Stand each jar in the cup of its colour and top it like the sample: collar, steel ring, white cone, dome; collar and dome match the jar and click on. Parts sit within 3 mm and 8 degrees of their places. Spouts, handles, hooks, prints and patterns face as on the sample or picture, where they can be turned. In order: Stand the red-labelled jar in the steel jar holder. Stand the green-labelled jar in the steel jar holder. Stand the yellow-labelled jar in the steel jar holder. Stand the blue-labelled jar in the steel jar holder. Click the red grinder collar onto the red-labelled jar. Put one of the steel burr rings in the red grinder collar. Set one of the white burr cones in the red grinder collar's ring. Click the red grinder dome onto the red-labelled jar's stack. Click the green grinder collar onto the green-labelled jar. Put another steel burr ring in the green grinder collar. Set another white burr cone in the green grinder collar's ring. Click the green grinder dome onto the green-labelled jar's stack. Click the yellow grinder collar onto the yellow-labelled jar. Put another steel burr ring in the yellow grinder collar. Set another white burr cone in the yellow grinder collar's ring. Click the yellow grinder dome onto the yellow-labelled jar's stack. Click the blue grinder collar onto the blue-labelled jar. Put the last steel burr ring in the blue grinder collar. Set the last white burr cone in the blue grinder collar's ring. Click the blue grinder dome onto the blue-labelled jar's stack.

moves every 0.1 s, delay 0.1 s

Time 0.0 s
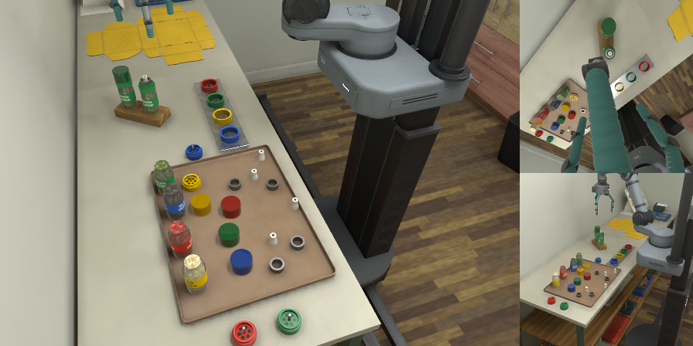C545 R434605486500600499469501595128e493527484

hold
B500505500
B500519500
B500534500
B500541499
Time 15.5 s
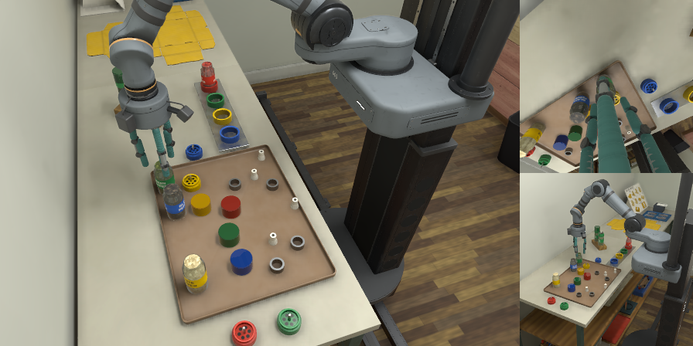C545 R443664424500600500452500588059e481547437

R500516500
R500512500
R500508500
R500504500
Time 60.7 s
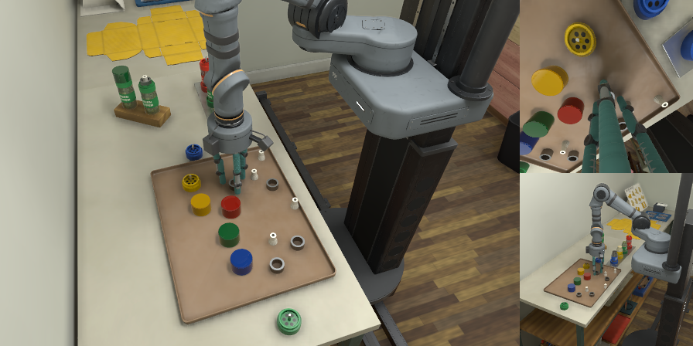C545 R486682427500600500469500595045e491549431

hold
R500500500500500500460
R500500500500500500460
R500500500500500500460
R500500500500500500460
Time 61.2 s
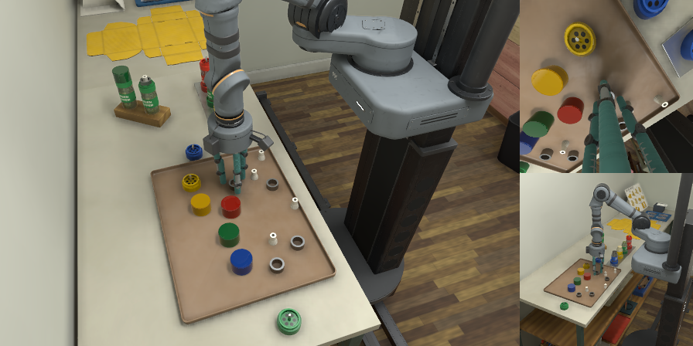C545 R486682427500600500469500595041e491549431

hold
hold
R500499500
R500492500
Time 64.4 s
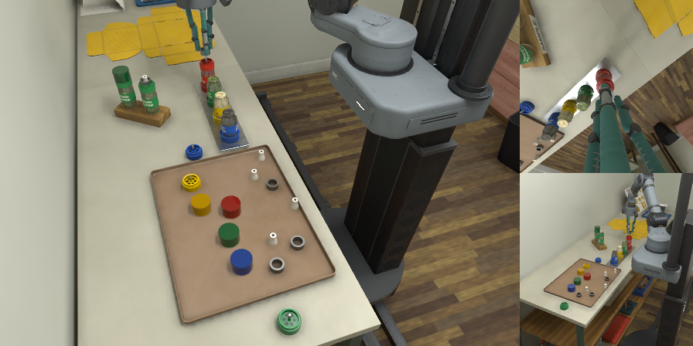C545 R459649539500600500469500595029e502540517

hold
hold
R500504500
R501508499
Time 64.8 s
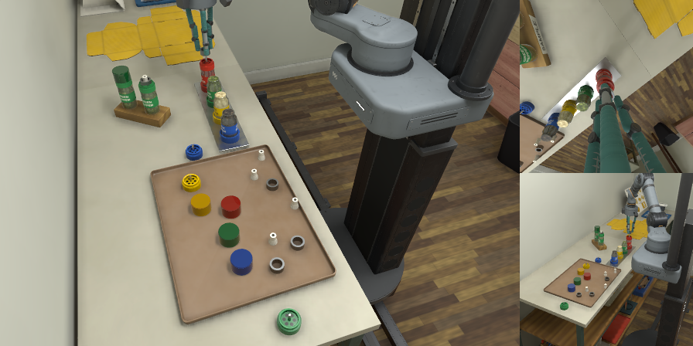C545 R459649539500600500469500595029e502540517

R501511499
R500511500
R500511500
R500511500
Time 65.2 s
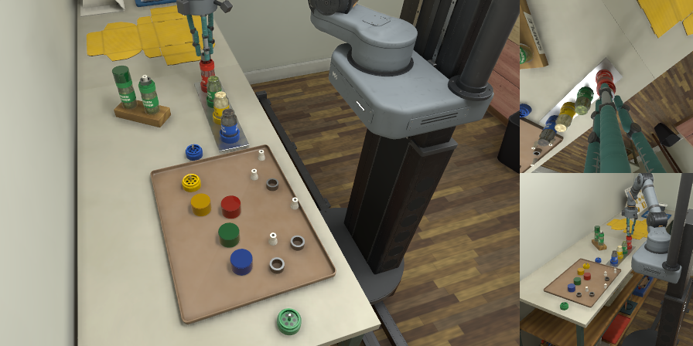C545 R460654539500600500469500595029e500542518

R500509500
R500507500
hold
hold
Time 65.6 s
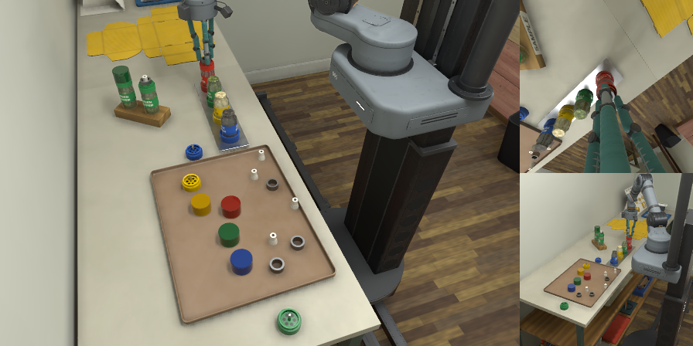C545 R460657539500600500469500595029e499544519

hold
R500502500500500500510
R500502500500500500509
hold
hold
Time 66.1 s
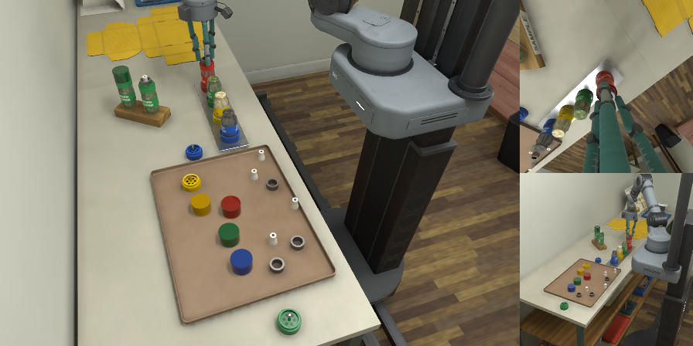C545 R460657539500600500469500595038e499544519

R500494500
R501483499
R506478489
R514480473
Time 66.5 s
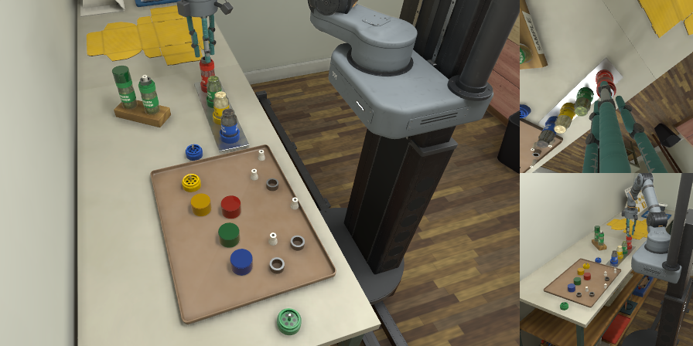C545 R460653538500600500469500595038e500542518

R520488459e518479477
R523497452
R525503451
R525505450
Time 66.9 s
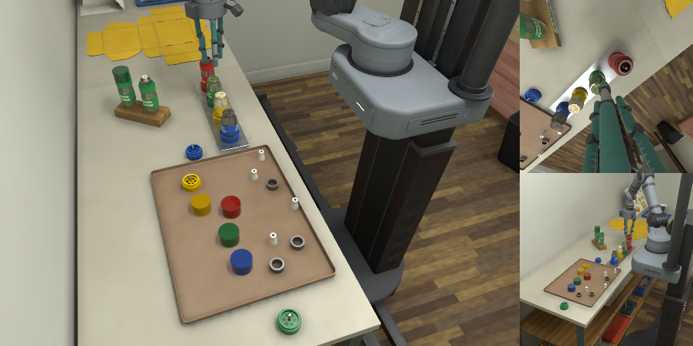C545 R469649521499600501469499595038e507533509

R525506450
R525506451
R525505451
R525505451e507495475
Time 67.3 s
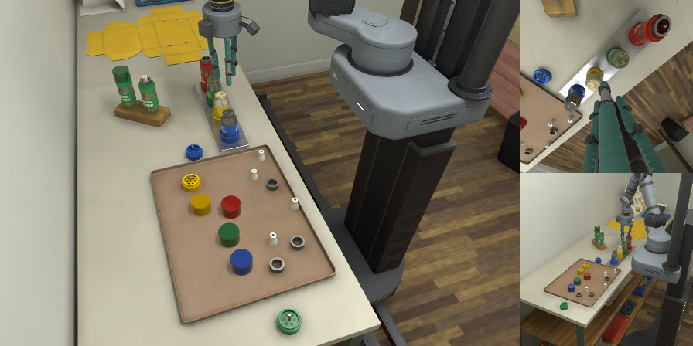C545 R480651500499600501469499595038e511528497

R525506450e509498477
R525506451e510500477
R525506451e509502475
R525506451e509503473
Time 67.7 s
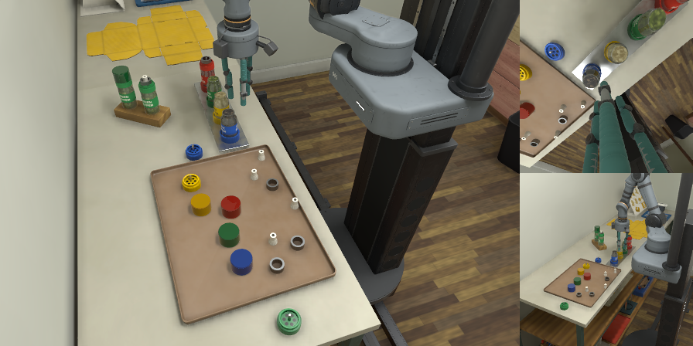C545 R491654478499600501469499595038e514526485

R524512452e506508471
R523521455e501517469
R518531464
R512538476
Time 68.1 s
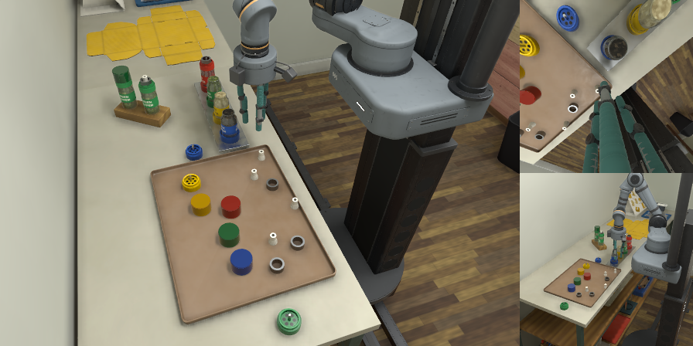C545 R501661459500600501469499595038e517530472

R505537486
R502529494
R501517499
hold
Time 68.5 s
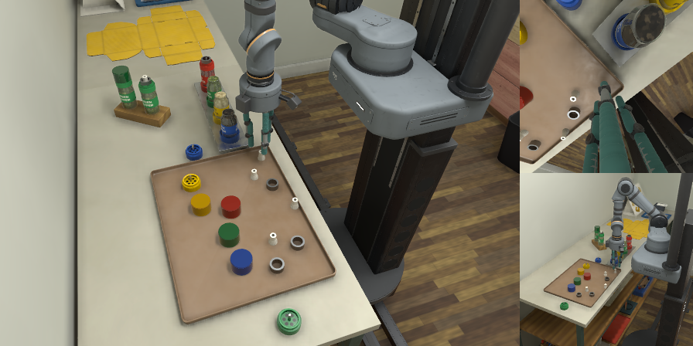C545 R504675454501600500469500595038e510541460

R499501500
hold
hold
hold
R500504499500500500489
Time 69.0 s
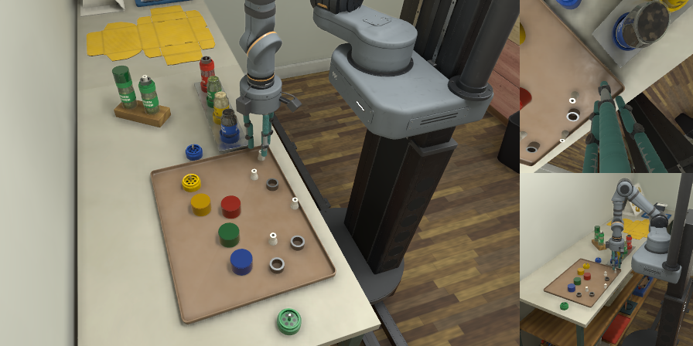C545 R503675454500600500469500595038e509543459

R501508498
R501510499
R500510500
R500507500
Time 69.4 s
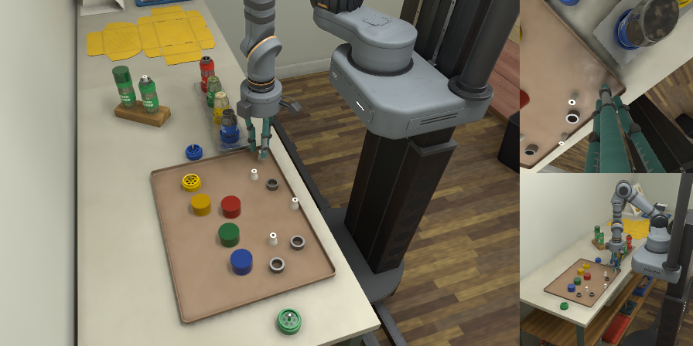C545 R504678453500600500469500595027e508546457

hold
hold
hold
hold
hold
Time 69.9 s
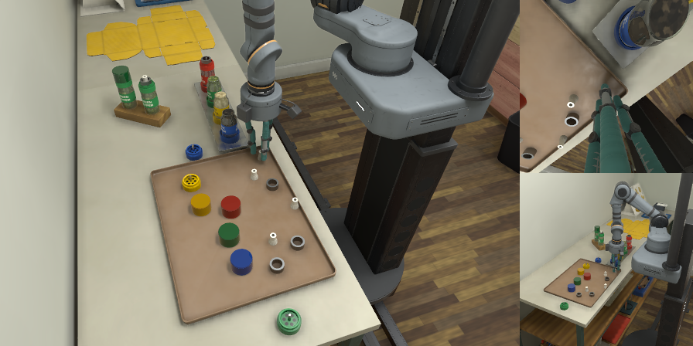C545 R504680453500600500469500595027e507547456

R500499501
hold
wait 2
R500500500500500500472
hold
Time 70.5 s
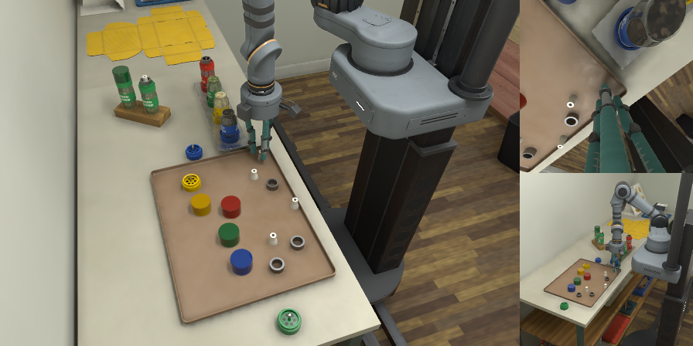C545 R504680454500600500469500595027e507547457

hold
hold
hold
hold
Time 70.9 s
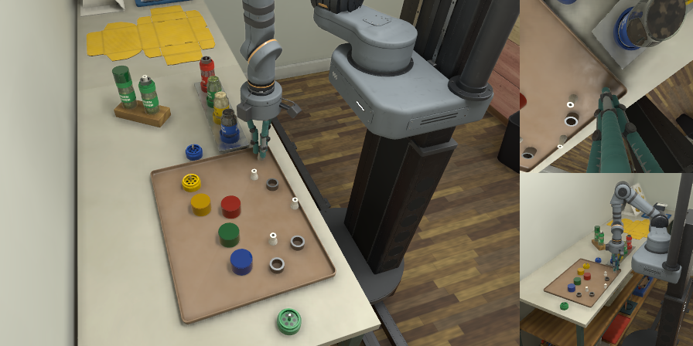C545 R504680454500600500469500595013e507547457

hold
hold
R500496500
R500488500
